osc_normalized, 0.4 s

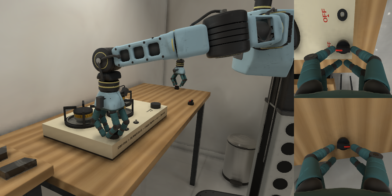R 398 -602 36, 0 0 -100, 92 -39 0, 37, tips 18 -27 131, 19 26 130, -19 26 130, -19 -26 130. L 528 418 82, 0 -1 -100, -96 28 0, 34, tips 19 25 131, 19 -25 131, -19 -9 126, -19 9 127. Base. Camera 296 956 361, 21 -94 -28, -97 -23 3

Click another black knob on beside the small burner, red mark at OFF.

[0.000, 0.002, -0.023, 0.000, 0.000, 0.000, 0.26, 0.000, 0.000, 0.000, 0.000, 0.000, 0.000, 0.000, 0.000, 0.000, 0.000, 0.000, 0.000, -0.050, -0.084, 0.211, 0.000, 0.000, 0.000, 0.12, 0.000, 0.010, 0.007, 0.000, -0.010, 0.002, 0.000, -0.082, 0.020, 0.000, 0.082, 0.020, 0.000, 0.000, 0.000]
